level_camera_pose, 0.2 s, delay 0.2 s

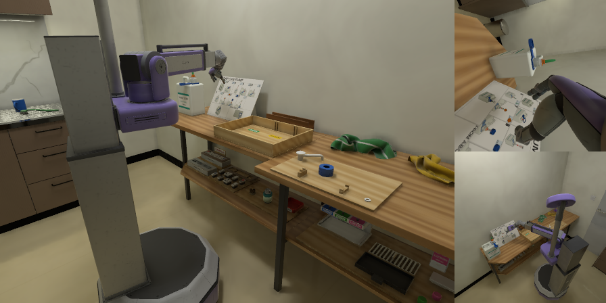R -58 209 1741, 38 75 54, -73 -12 68, 67, tips 15 6 122, 24 89 123, 6 88 123, -9 31 78, -18 32 70. Base. Camera 1254, -1 37 93, 100 2 0
R486552685538575554427488568067t500500500i500500500m500500500r500500500l500500500 B500500500

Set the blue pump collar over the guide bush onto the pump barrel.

R510558664543583535454487588069t500499499m500501500r501500500l500500501
